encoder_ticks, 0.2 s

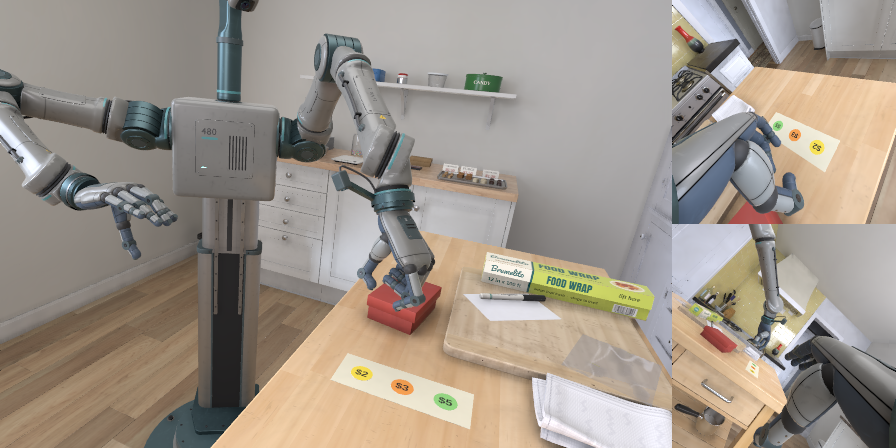R joints 133 71 31 124 53 -21 -135, 500 -82 123, 37 60 -71, 37 61 70, 93, tips 15 -10 122, 21 103 119, 4 105 123, -13 105 119, -28 102 98. L joints 138 6 -6 79 2 -38 41, 663 283 94, -9 -22 -97, -84 -51 19, 21, tips 16 -20 105, 17 -76 105, 6 -36 87, -9 -32 78, -18 -32 70. Torso joints 801. Camera 1192 103 382, -94 17 -30, 15 98 10
3557,2857,2406,3464,2646,1814,518,93,15,-10,122,21,103,119,4,105,123,-13,105,119,-28,102,98,3619,2114,1980,2944,2072,1620,2515,21,16,-20,105,17,-76,105,6,-36,87,-9,-32,78,-18,-32,70,801

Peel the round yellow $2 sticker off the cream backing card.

3557,2857,2406,3464,2646,1813,518,93,15,-10,122,21,103,119,4,105,123,-13,105,119,-28,101,98,3581,2049,1944,2898,2118,1581,2646,21,16,-20,105,17,-76,105,6,-36,87,-9,-32,78,-18,-32,70,801
